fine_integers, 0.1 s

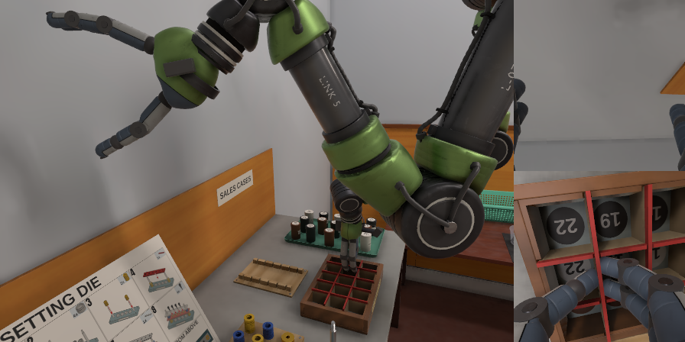R 367 -141 51, -3 16 -99, 5 99 16, 0, tips 0 -7 145, 12 7 146, -12 8 146. L 559 469 601, 88 46 -13, -11 -6 -99, 126, tips 0 75 145, 12 -74 147, -12 -74 147. Base. Camera 201 748 604, 44 -86 -28, -90 -44 -6
36678,-14068,5101,-780,-30944,-2430,0,0,-740,14527,1151,669,14650,-1152,760,14604,55881,46861,60073,-15119,9139,-8035,12610,0,7519,14543,1151,-7408,14653,-1151,-7408,14653,0,0,0

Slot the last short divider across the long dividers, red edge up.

36666,-14016,4509,-776,-30935,-2454,0,0,-90,14277,1151,-132,14249,-1152,210,14354,55901,46865,60059,-15125,9147,-8029,12610,0,7519,14543,1151,-7410,14652,-1151,-7410,14652,14,21,1
